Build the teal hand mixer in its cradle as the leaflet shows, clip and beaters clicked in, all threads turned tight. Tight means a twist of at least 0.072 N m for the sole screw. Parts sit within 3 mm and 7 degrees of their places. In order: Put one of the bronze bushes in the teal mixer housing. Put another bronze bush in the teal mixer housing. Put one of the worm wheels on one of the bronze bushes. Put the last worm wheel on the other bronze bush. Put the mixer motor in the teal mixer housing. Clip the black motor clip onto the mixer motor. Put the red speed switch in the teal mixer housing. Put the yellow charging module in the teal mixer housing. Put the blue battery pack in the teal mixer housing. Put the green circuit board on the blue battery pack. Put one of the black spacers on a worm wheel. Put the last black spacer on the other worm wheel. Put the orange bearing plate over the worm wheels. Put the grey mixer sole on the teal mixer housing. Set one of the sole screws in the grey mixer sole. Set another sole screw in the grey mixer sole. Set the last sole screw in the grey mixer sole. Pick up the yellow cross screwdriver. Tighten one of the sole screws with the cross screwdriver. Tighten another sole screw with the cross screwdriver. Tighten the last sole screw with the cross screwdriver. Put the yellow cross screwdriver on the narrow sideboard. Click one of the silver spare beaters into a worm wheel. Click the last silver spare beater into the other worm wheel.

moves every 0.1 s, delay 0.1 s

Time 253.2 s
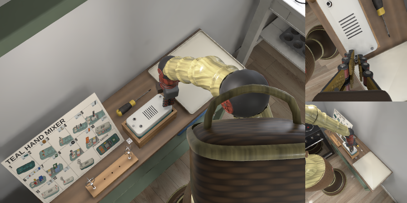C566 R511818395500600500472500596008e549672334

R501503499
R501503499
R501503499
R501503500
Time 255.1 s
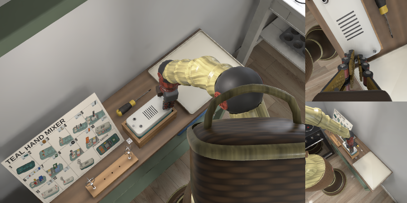C566 R511825395500600500472500596007e547675338

hold
R501498499500500501513
hold
hold
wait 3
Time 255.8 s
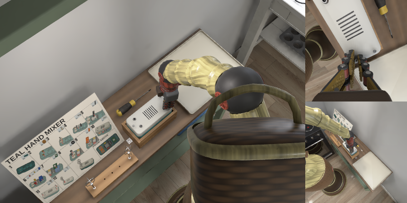C566 R511825395500600500472500596007e547675338

hold
hold
R502499500
hold
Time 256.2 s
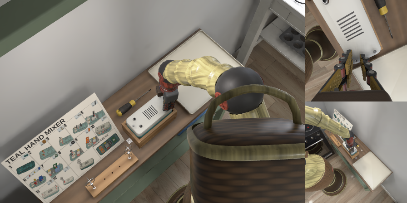C566 R510824395500600500472500596021e547675338

R502496499
R502488499
R499482501500503500500
R494482505500510500500
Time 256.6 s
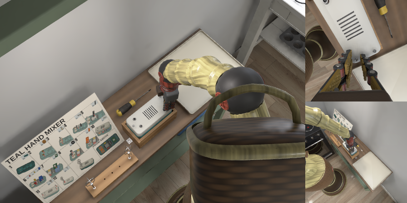C566 R511823395500600500472500596021e548674337

R488487509500520500500
R484492513500530500500
R483495514500537500500
R484497513500540501500
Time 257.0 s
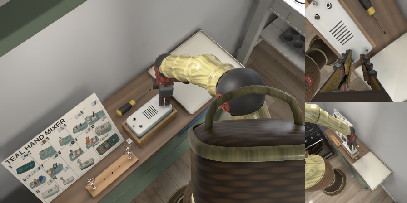C566 R507818398500600500491500600021e547673337

R486497511500541501500
R487498510500541501500
R487499510500541501500
R487500510500540501500
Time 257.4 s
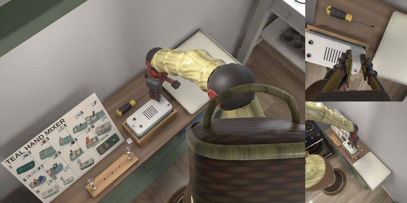C566 R499817404500600500553500585021e543675340

R487500511500540501500
R488501510500541501500
R488501510500541501500
R488502509500541501500
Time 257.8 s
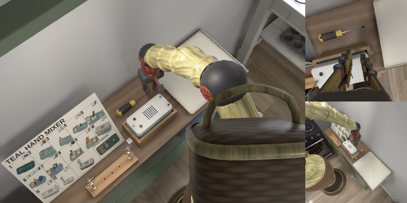C566 R493818408500600500591500542021e539678344

R488503510500540501500
R488505509500540501500
R488506510500541501500
R487507510500541501500
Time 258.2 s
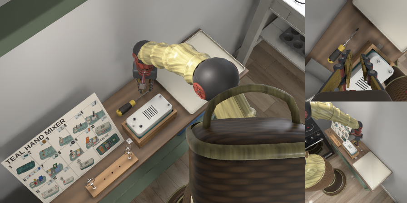C566 R488820412500600500599500485021e535682348

R488511510500540501500
R488515509500538501500
R491518507500531501500
R496518504500518500500
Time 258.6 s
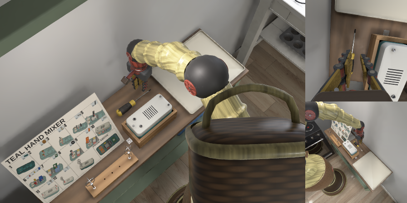C566 R482825417500600500575500434021e531687353

R500514501501507500500
R501507499501502501500
hold
hold
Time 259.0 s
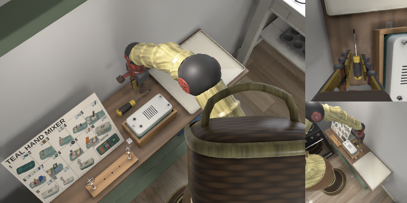C566 R480832418500600500562500422021e528691356

hold
R500507500500497500500
R499516501500495500500
R499526500500495500500
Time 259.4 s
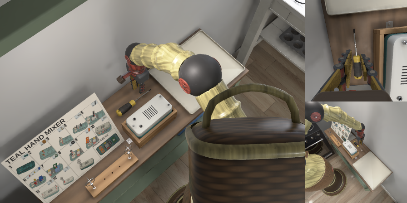C566 R480833418500600500564500423021e528691356

R499531500500496500500
R500533499
R501530500
R502524499
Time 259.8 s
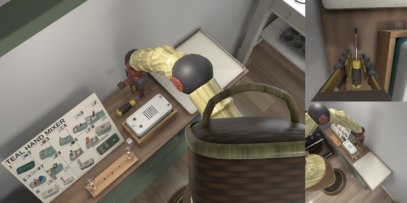C566 R479846418500600499568499427021e524699361

R502518499
R501514499
R501512499
R501507499
